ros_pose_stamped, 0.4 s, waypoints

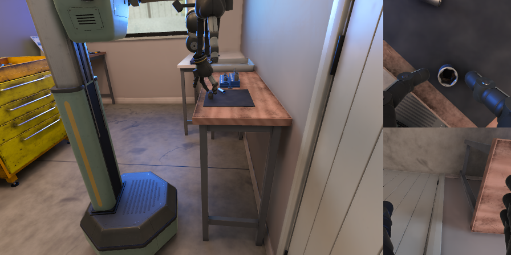R 435 -314 1063, 0 0 -100, 0 100 0, 126, tips 0 -75 145, 23 74 147, 0 74 147, -23 74 147. L 486 55 849, 31 18 -93, 50 -87 -1, 41, tips 0 30 145, 23 -103 129, 0 -28 146, -23 -103 129. Base. Camera 354 -914 1128, 3 90 -44, 100 -5 -5
right_pose: {position: {x: 0.4354, y: -0.3140, z: 1.0625}, orientation: {x: 0.000, y: -1.000, z: 0.000, w: 0.001}}
right_gripper: {position: 0.1261}
right_thumb: {thumb_x: 0.0000, thumb_y: -0.0753, thumb_z: 0.1451}
right_index: {index_x: 0.0230, index_y: 0.0736, index_z: 0.1467}
right_middle: {middle_x: 0.0000, middle_y: 0.0736, middle_z: 0.1467}
right_ring: {ring_x: -0.0230, ring_y: 0.0736, ring_z: 0.1467}
left_pose: {position: {x: 0.4858, y: 0.0548, z: 0.8487}, orientation: {x: -0.950, y: -0.253, z: -0.174, w: 0.050}}
left_gripper: {position: 0.0411}
left_thumb: {thumb_x: 0.0000, thumb_y: 0.0304, thumb_z: 0.1446}
left_index: {index_x: 0.0230, index_y: -0.1025, index_z: 0.1291}
left_middle: {middle_x: 0.0000, middle_y: -0.0284, middle_z: 0.1465}
left_ring: {ring_x: -0.0230, ring_y: -0.1025, ring_z: 0.1292}
base: {forward: 0.0000, left: 0.0000, turn_left: 0.000}

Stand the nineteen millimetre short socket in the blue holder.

right_pose: {position: {x: 0.4357, y: -0.3140, z: 1.0624}, orientation: {x: 0.000, y: -1.000, z: 0.000, w: 0.001}}
left_pose: {position: {x: 0.4851, y: 0.0540, z: 0.8344}, orientation: {x: -0.951, y: -0.253, z: -0.174, w: 0.049}}
left_gripper: {position: 0.0072}
left_thumb: {thumb_x: 0.0000, thumb_y: 0.0194, thumb_z: 0.1436}
left_index: {index_x: 0.0230, index_y: -0.1015, index_z: 0.1301}
left_middle: {middle_x: 0.0000, middle_y: -0.0139, middle_z: 0.1445}
left_ring: {ring_x: -0.0230, ring_y: -0.1023, ring_z: 0.1295}
base: {forward: -0.0001, left: 0.0000, turn_left: 0.000}
